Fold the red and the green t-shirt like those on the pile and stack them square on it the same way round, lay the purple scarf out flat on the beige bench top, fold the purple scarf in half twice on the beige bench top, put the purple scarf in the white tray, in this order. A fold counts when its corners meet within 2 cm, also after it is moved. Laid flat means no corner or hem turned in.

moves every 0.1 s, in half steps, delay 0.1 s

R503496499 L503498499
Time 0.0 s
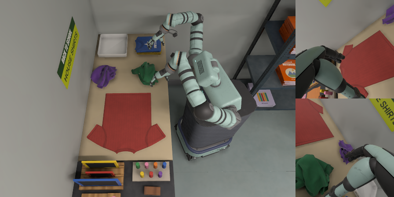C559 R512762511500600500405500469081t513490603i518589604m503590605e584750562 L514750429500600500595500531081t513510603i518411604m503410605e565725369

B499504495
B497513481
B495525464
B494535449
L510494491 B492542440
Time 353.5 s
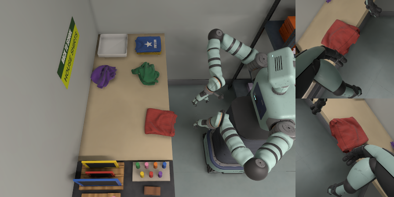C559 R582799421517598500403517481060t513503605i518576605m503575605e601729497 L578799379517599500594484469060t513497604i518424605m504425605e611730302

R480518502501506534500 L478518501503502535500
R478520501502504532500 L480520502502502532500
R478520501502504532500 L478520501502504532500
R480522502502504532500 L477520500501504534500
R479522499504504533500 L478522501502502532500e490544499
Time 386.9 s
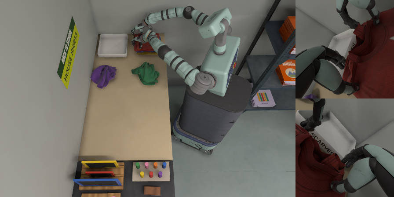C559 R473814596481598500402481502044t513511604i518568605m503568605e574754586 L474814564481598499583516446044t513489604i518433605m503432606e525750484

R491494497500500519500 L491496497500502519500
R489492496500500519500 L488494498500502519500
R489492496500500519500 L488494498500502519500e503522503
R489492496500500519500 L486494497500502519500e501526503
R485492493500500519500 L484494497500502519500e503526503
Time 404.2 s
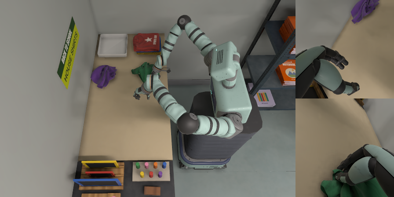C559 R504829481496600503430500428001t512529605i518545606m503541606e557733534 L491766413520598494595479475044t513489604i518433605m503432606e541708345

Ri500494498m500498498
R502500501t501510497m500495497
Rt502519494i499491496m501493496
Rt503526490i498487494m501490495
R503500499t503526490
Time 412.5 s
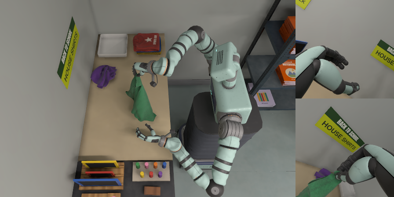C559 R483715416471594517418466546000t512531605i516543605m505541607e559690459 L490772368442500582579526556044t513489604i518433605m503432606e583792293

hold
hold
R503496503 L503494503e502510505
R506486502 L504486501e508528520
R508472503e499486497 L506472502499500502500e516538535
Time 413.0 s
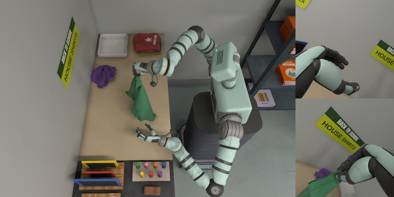C559 R483715416471594517418466546000t512531605i516543605m505541607e559690459 L490772368442500582579526556044t513489604i518433605m503432606e583793294

R509458503501500503500e498476499 L506458502e517528544
R509448503e499470496 L506448502e514512545
R506444502e499470491 L503444503e507498541
R501452503e498472493 L501452503e507488534
R499460502e498472495 L501458503e507482530
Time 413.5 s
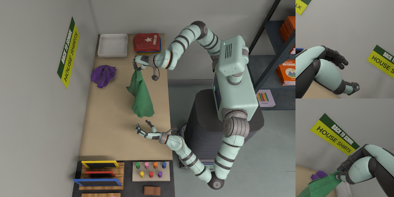C559 R485701416470594517418465546000t512531605i516543605m505541607e560683458 L491759368442499582579526556044t513489604i518433605m503432606e586797304

R499462502e498472495 L499460502e508478526
R501458504e498470495 L501458503e506476525
R503458503e498472495 L501458503e506476525
R503460503e498474495 L501460503e506476525
R499462504e496476494 L502460501e506476525
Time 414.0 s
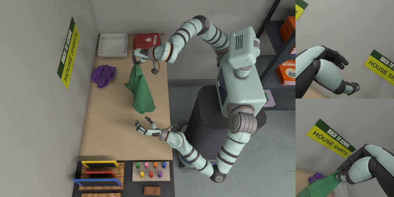C559 R484690416470594517418465546000t512531605i516543605m505541607e561672457 L490747368442499582579526556044t513489604i518433605m503432606e589790312

R499464502498500499500e494478494 L502464501e507478528
R499474502e492480499 L501474503e511480531
R499488504e489490502 L499488502e509492530
R501496504500500500500e491502501 Le504502520
hold
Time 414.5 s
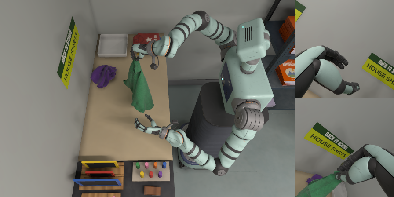C559 R483685416470594517418466546000t512531605i516543605m505541607e559667457 L490742368442499582579526556044t513489604i518433605m503432606e591786319

L501496503
R504494501
L504494501500500500500
hold
L503494503
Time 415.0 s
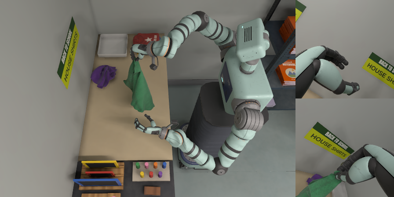C559 R483685416470594517418466546000t512531605i516543605m505541607e559668457 L490743368442500582579526556044t513489604i518433605m503432606e591787320

hold
hold
hold
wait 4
L519482517502500501500t500503500i500497500m500498500
L535466533503498503500t500508500i500492500m500492500
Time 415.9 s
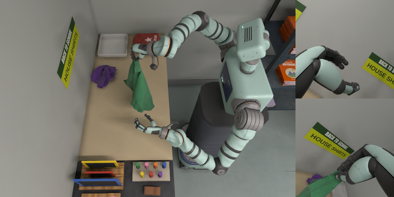C559 R483685416470594517418466546000t512531605i516543605m505541607e559668457 L490742368442500582579526556044t513489604i518433605m503432606e591787320

L545452547505498504500t500514500i500486500m500487500
L547442554507498504500m500488500
L539438558506498506500
L529438556506498506500
L517438555507498504500e455498563
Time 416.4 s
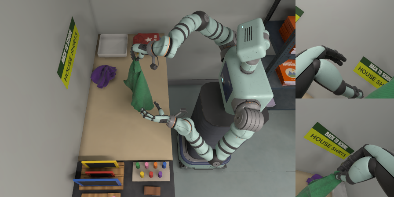C559 R483685416470594517418466546000t512531605i516543605m505541607e559668457 L500730380441494580577526559071t513502604i518419605m503419606e588793334

L508436556505498504500e443484548
L498434556505498504500e432472532
L490434554504498506500e426462524
L478434554504500506500e423452520
L470434551505500504500e427446522
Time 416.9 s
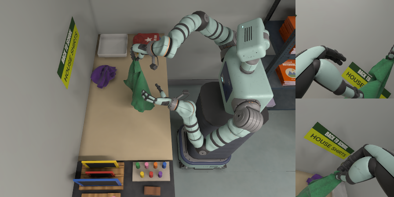C559 R483685416470594517418466546000t512531605i516543605m505541607e559668457 L501713395439487578574526562073t513503604i518418605m503418606e572788347

L474446540503498503500e442450514
L480462527501498503500e460462501
L491478514502500501500e478478497
hold
hold
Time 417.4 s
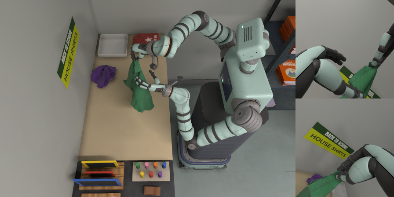C559 R483685416470594517418466546000t512531605i516543605m505541607e559668457 L494701404439483577573525563073t513503604i518418605m503418606e558776350

hold
hold
hold
L494496511
L489492520
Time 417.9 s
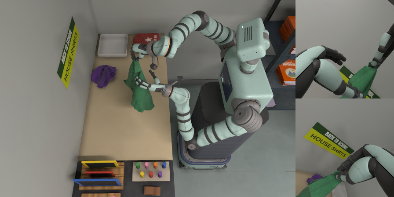C559 R483685416470594517418466546000t512531605i516543605m505541607e559668457 L493701404439483577573525563073t513503604i518418605m503418606e558776350

L484490528
L480490533e480478510
L478490535e475470500
L478488535e477474507
L478488535e482478517
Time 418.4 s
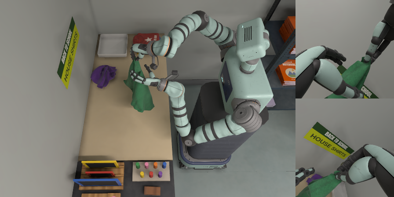C559 R483685416470594517418466546000t512531605i516543605m505541607e559668457 L487699413439483577573525563073t513503604i518418605m503418606e553770354

L478490533e481476513
L485492526e482476502
L490494518499500502500e488482498
L497494509e494488498
Le496494499
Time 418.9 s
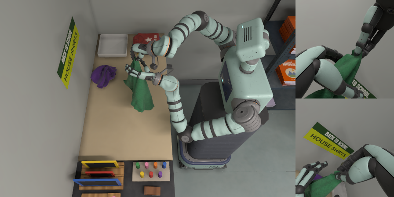C559 R483685416470594517418466546000t512531605i516543605m505541607e559668457 L482697419439483577573526563073t513503604i518418605m503418606e549766355

hold
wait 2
Lt500495500i500504500m500503500
Lt500494500i500505500m500504500
Li500505500m500504500
Lt500495500i500505500m500504500
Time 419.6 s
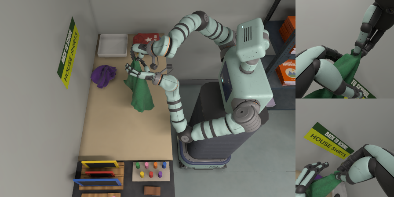C559 R483685416470594517418466546000t512531605i516543605m505541607e559668457 L482697419439483577573526563063t513498604i518423605m503421606e549765355

Lt500495500i500505500m500505500
Lt500495500i500505500
Lt500495500i500505500m500505500
Lt500495500i500505500m500505500
Lt500495500i500505500m500505500
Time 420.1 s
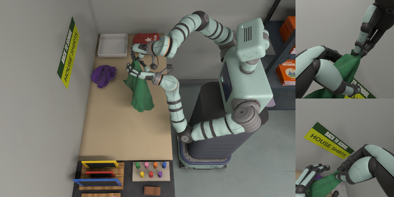C559 R483685416470594517418466546000t512531605i516543605m505541607e559668457 L482697419439483577573526563052t513492604i518429605m503427606e549765355

Lt500496500i500505500m500505500
Lt500496500i500505500m500505500
Lt500496500i500505500m500506500
Lt500496500i500505500m500506500
Lt500496500i500505500m500506500
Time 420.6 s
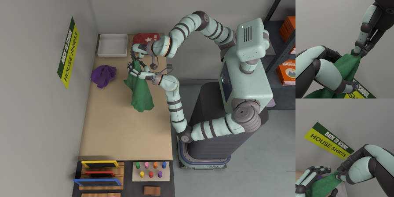C559 R483685416470594517418466546000t512531605i516543605m505541607e559668457 L482697419439483577573526563038t513486604i518437605m503435606e549765355

Lt500496500i500505500m500506500
Lt500496500i500505500m500506500
Lt500496500i500505500m500506500
Lt500496500i500505500m500506500
Lt500496500i500505500m500506500
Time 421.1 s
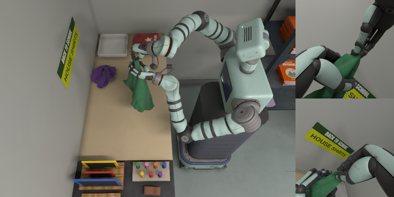C559 R483685416470594517418466546000t512531605i516543605m505541607e559668457 L482697419439483577573526563023t513481605i518445605m503445606e549765355

Lt500496500i500505500m500506500
Lt500495500i500505500m500506500
Lt500495500i500506500m500506500
Lt500495500i500506500m500506499
Lt500495500i500506500m500506499
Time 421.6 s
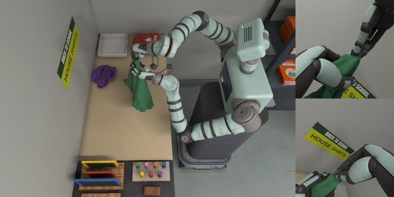C559 R483685416470594517418466546000t512531605i516543605m505541607e559668457 L482697419439483577573526563010t513475605i518451606m503453606e549765355

Lt500495500i500506500m500506500
Lt500495500i500506499m500505500
Lt500494500i500506498m500505500
Lt500493499i500505498
Lt500495499i500502499m500502499
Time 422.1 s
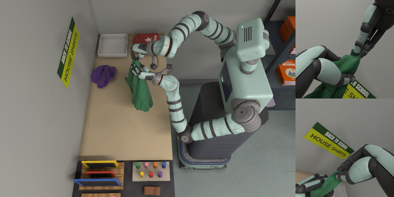C559 R483685416470594517418466546000t512531605i516543605m505541607e559668457 L482697419439483577573526563001t513472606i518457605m503459607e549765355

Lt501487496i499508497m501506497
Lt501479492i498513494m501508495
Lt502475489i498517492m501510494
hold
hold
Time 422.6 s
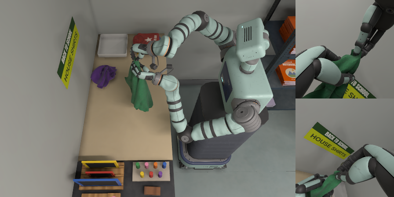C559 R483685416470594517418466546000t512531605i516543605m505541607e559668457 L482697419439483577573526563000t513471605i518457606m504459606e549765355

hold
hold
Lm500509495
hold
hold
hold
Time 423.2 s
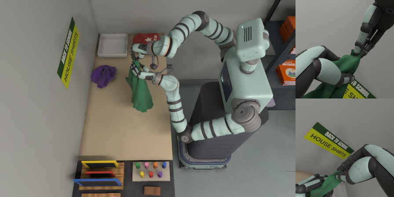C559 R483685416470594517418466546000t512531605i516543605m505541607e559668457 L482697419439483577573526563000t513470605i517457606m504459606e549765355

hold
hold
hold
hold
hold
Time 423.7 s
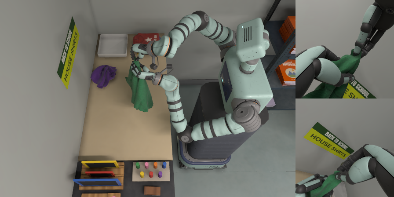C559 R483685416470594517418466546000t512531605i516543605m505541607e559668457 L482697419439483577573526563000t513470605i517457605m504459606e549765355

hold
hold
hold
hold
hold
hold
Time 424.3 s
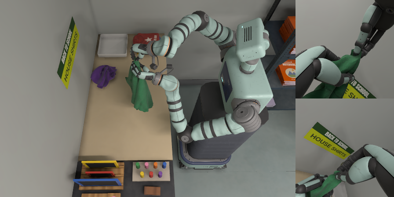C559 R483685416470594517418466546000t512531605i516543605m505541607e559668457 L482697419439483577573526563000t513470605i517457606m504459606e549765355

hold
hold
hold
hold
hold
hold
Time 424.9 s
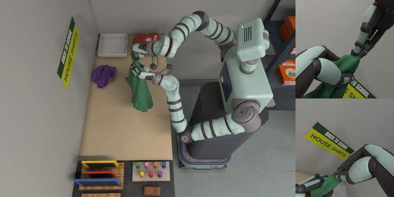C559 R483685416470594517418466546000t512531605i516543605m505541607e559668457 L482697419439483577573526563000t513470605i517457605m504459606e549765355

Rt503522491i500488495m499491495
Rt501506497i501502500m499505499
Rt501486500i501521501m499522499
Rt500477500i500524501m498528499
Rt500474500i500521499m499525499
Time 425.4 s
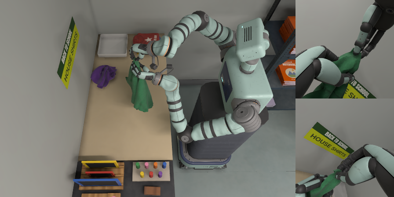C559 R483685416470594517418466546022t513523605i518557607m504558606e559668457 L482697419439483577573526563000t513470605i517457605m504459606e549765355

Rt500485500i500514499m499513499
Rt500494499i500507499
hold
hold
hold
